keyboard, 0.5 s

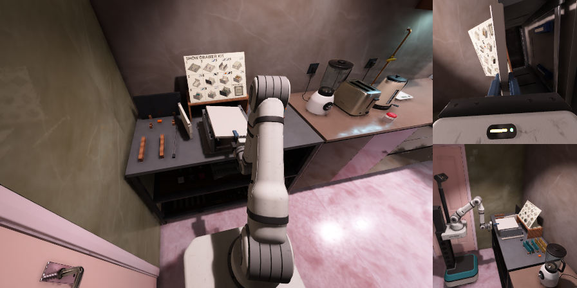R 98 586 651, -21 -1 98, -17 99 -2, 16. Base. Camera 739, 0 71 70, 100 0 0

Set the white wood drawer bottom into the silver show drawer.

> d4 f49 w1 l1 x16
